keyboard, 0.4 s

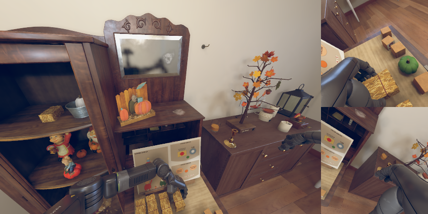R 417 281 203, 0 100 0, -7 0 100, 96, tips 15 -12 123, 21 106 124, 4 106 125, -13 107 122, -28 104 102. L 92 706 303, -5 96 -28, -97 -12 -23, 46, tips 16 -16 124, 21 -77 125, 4 -77 125, -13 -77 121, -28 -75 109. Base. Camera 768, 0 45 90, 100 0 0

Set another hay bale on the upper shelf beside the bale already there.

L> r10 x15
